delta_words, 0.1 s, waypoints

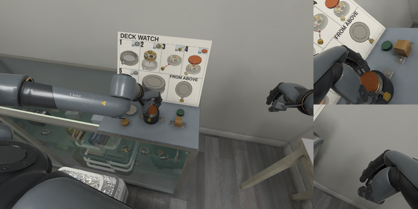R 399 409 340, 7 98 21, 29 -22 93, 8, tips 17 34 123, 25 59 124, 6 59 125, -14 59 121. L -22 522 416, 0 100 0, -64 0 -77, 45, tips 17 -14 124, 26 -75 125, 6 -76 125, -13 -42 57. Base. Head 22 50. Camera 590, 0 77 64, 100 0 0

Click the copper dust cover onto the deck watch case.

R left 1 up 1 open 1t500500500i500500500r500500500 L down 3 tipaway 0 close 15t501491499i500505499m500504499r500501500 B500500500 E499500
